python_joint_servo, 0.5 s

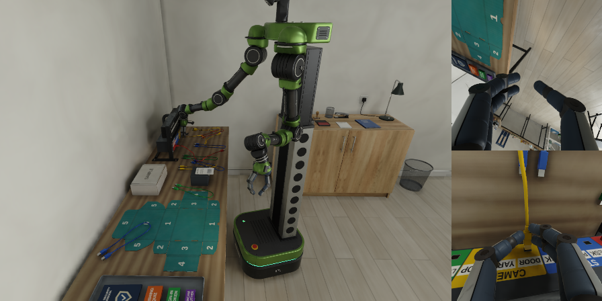R joints 36 34 39 -32 -57 -100, 550 -599 865, 13 10 -99, 17 98 12, 7, tips 0 -12 145, 12 11 147, -12 14 147. L joints 33 -23 128 -28 -111 -35, 282 427 991, 33 34 -88, -94 6 -33, 22, tips 0 20 146, 12 -19 147, -12 -19 147. Torso joints 776. Base. Camera 637 1315 1706, -20 -86 -46, -97 23 -1
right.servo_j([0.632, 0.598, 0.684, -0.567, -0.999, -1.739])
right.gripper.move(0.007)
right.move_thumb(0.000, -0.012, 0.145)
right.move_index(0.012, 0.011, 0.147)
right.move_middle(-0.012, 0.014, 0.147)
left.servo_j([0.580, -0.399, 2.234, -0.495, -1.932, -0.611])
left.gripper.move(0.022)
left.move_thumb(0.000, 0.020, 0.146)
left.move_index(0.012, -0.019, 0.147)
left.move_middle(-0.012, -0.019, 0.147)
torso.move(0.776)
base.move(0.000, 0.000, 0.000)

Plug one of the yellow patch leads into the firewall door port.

right.servo_j([0.625, 0.666, 0.561, -0.587, -0.959, -1.698])
right.gripper.move(0.000)
right.move_thumb(0.000, -0.003, 0.142)
right.move_index(0.012, 0.004, 0.144)
right.move_middle(-0.012, 0.005, 0.144)
left.servo_j([0.579, -0.398, 2.234, -0.496, -1.933, -0.610])
